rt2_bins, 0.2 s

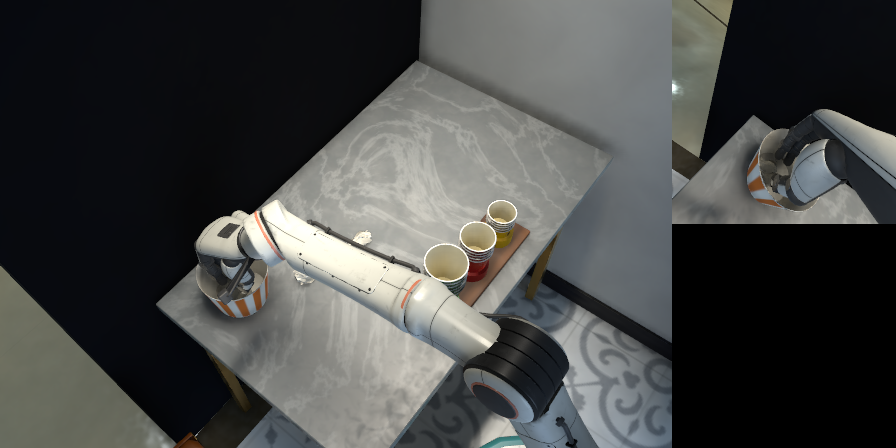R 792 66 81, 1 1 -100, 100 7 1, 25, tips 21 43 176, 33 90 178, 9 89 178, -14 57 94, -30 56 85. Base. Camera 179 341 1152, 42 -38 -82, -74 -66 -7

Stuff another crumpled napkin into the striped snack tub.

0 127 123 138 128 128 128 209 128 128 128 128 128 128 128 128 128 128 128 128 128 128 128 128 128 128
